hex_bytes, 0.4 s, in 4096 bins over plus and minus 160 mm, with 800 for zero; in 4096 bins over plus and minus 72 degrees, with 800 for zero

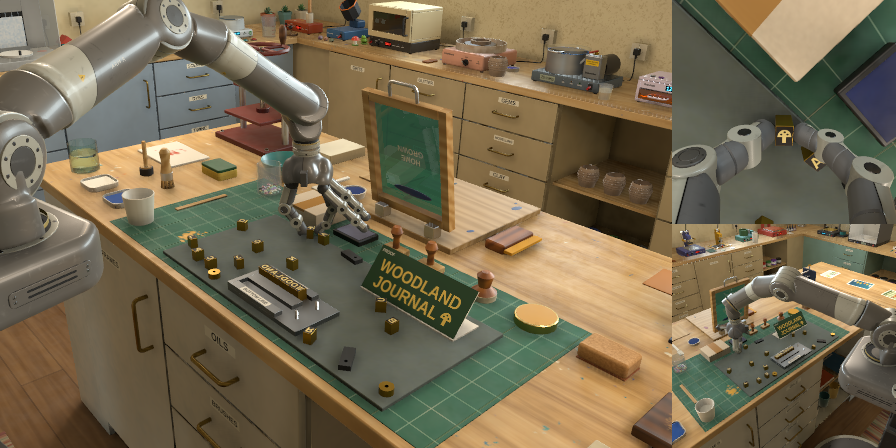R -47 654 1394, 5 100 -1, 99 -5 -10, 15, tips 0 -20 176, 30 124 157, 0 18 178, -30 125 157. Base. Camera 693, 1 42 91, 100 -2 0

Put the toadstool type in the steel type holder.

800800800800800800FFF80085C7D18007CA8368007687BA8007CA829800800800
